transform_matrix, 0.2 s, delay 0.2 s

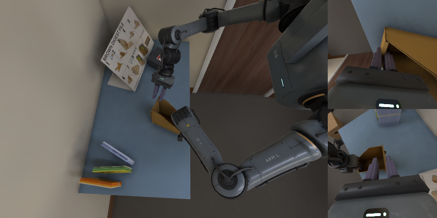R 559 47 1059, 23 57 -79, 93 -36 0, 24. L 414 123 882, -8 -18 -98, 93 -37 -1, 12. Base. Camera 529 421 1828, 0 -38 -93, -100 -5 2
right matrix: 0.285 0.931 0.226 0.559 0.734 -0.364 0.574 0.047 0.617 0.002 -0.787 1.059; gripper: 0.024
left matrix: 0.360 0.930 -0.077 0.414 0.912 -0.368 -0.182 0.123 -0.198 -0.005 -0.980 0.882; gripper: 0.012
base: 0.000 0.000 0.000

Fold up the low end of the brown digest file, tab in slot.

right matrix: 0.285 0.932 0.226 0.559 0.734 -0.364 0.574 0.047 0.617 0.002 -0.787 1.060
left matrix: 0.360 0.911 -0.199 0.414 0.910 -0.391 -0.141 0.122 -0.206 -0.130 -0.970 0.890; gripper: 0.027
